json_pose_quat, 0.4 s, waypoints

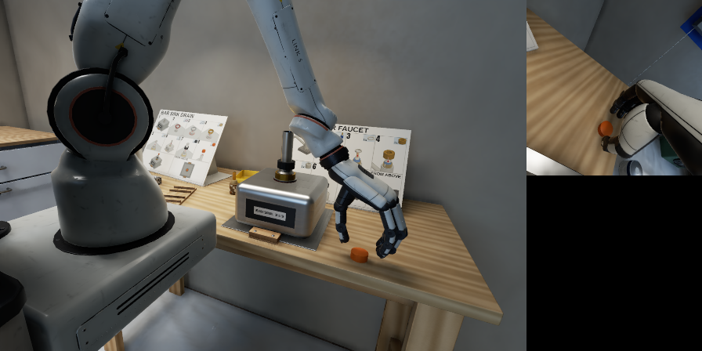R 400 -347 871, -1 -2 -100, 1 -100 2, 58, tips 21 27 176, 30 106 178, 5 106 178, -18 107 173, -39 109 155. Base. Camera -200 -336 1181, 88 36 -29, 39 -92 5
{"arm": {"position": [0.400, -0.347, 0.871], "rotation": [0.011, 1.000, 0.003, -0.004], "gripper": 0.058, "thumb": [0.021, 0.027, 0.176], "index": [0.030, 0.106, 0.178], "middle": [0.005, 0.106, 0.178], "ring": [-0.018, 0.107, 0.173], "little": [-0.039, 0.109, 0.155]}, "base": [0.000, 0.000, 0.000]}

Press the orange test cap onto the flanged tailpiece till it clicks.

{"arm": {"position": [0.400, -0.347, 0.843], "rotation": [0.015, 1.000, 0.002, -0.001], "gripper": 0.059, "thumb": [0.021, 0.026, 0.176], "little": [-0.039, 0.110, 0.155]}}
